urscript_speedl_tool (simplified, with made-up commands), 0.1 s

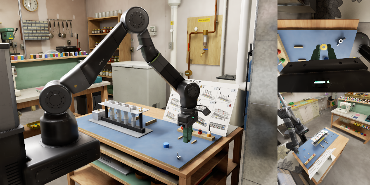R 211 442 975, 0 100 0, -61 0 -79, 23. Base. Camera 524, 0 22 97, 100 2 0

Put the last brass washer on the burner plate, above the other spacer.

speedl(in_tool([-0.196, -0.027, -0.125, 0.00, 0.00, 0.00]), a=5)
rq_move(216)
set_base([0.000, 0.000, 0.00])
